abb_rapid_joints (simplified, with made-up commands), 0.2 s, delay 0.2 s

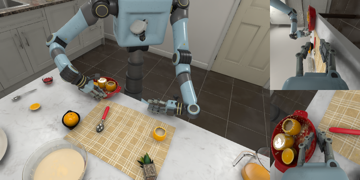R joints -10 52 112 -89 79 -62, 323 -288 807, 0 67 -74, 97 -19 -18, 5. L joints 48 -9 25 64 -109 -26, 450 -51 809, -55 -81 -18, 11 14 -98, 32. Torso joints 404. Camera 1028 -346 1454, -72 25 -65, 27 96 7
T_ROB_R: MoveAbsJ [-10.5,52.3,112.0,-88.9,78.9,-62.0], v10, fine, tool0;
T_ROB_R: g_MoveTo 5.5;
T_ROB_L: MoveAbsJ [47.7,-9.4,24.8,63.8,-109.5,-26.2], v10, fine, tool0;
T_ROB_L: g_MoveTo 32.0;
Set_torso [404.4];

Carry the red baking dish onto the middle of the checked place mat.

T_ROB_R: MoveAbsJ [-5.1,44.7,111.3,-94.7,84.3,-58.1], v200, fine, tool0;
T_ROB_R: g_MoveTo 0.0;
T_ROB_L: MoveAbsJ [47.6,-9.4,25.0,63.8,-109.5,-26.2], v10, fine, tool0;
